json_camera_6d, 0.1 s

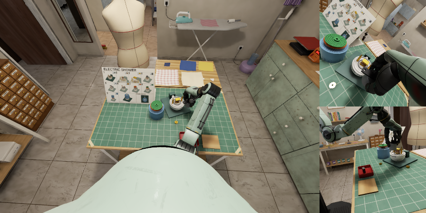R 207 -35 900, 0 58 81, -34 -76 55, 43, tips 19 24 149, 30 85 150, 8 87 150, -13 52 68. Camera 1750, 0 -58 -81
{"arm": {"position": [0.207, -0.035, 0.900], "rotation": [-0.941, 0.275, -0.198, -0.339, -0.764, 0.550], "gripper": 0.043, "thumb": [0.019, 0.024, 0.149], "index": [0.030, 0.085, 0.150], "middle": [0.008, 0.087, 0.150], "ring": [-0.013, 0.052, 0.068]}}

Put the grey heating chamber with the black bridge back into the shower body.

{"arm": {"position": [0.180, -0.067, 0.906], "rotation": [-0.944, 0.268, -0.194, -0.331, -0.763, 0.555], "gripper": 0.028, "thumb": [0.019, 0.037, 0.147], "index": [0.030, 0.079, 0.149], "middle": [0.008, 0.081, 0.148], "ring": [-0.013, 0.052, 0.068]}}
